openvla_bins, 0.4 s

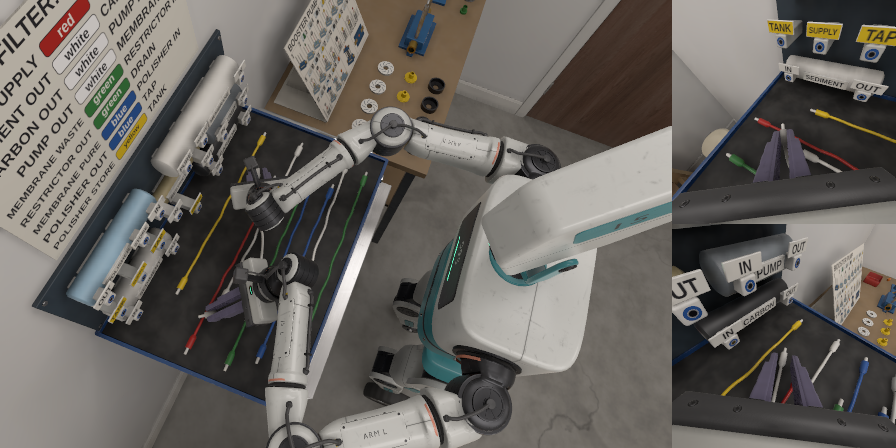R -195 -124 1102, -21 -38 90, 97 -16 16, 24. L -265 192 958, -75 40 53, -24 -91 34, 12. Base. Camera 1030, 10 -37 -92

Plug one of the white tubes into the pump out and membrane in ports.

123 127 148 127 137 148 48 128 128 128 128 128 128 0 128 128 128
